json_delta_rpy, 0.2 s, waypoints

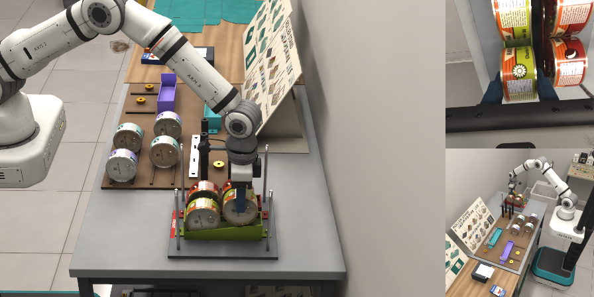R 663 -211 114, 0 0 -100, 1 100 0, 43. Base. Camera 616 -1439 1044, 0 84 -54, 100 0 1

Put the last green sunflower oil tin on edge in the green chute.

{"arm": {"position": {"x": 0.1, "y": 0.1, "z": -9.6}, "rotation": {"roll": 0.1, "pitch": -0.2, "yaw": 1.0}, "grip": 0.34}, "base": {"forward": -0.2, "left": 0.0, "turn_left": 0.0}}
